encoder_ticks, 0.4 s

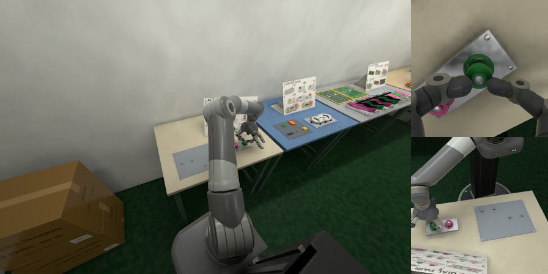R joints 23 56 -47 80 23 73 43, 465 -505 47, 0 0 -100, -78 -63 0, 17, tips 0 -21 158, 30 123 158, 0 19 161, -30 117 164. Torso joints 724. Camera 10 114 777, 62 -37 -70, -52 -86 0
2309,2688,1516,2961,2311,2878,2541,17,0,-21,158,30,123,158,0,19,161,-30,117,164,724

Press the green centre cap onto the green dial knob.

2308,2681,1513,2962,2305,2884,2540,17,0,-22,158,30,124,157,0,19,160,-30,125,157,724
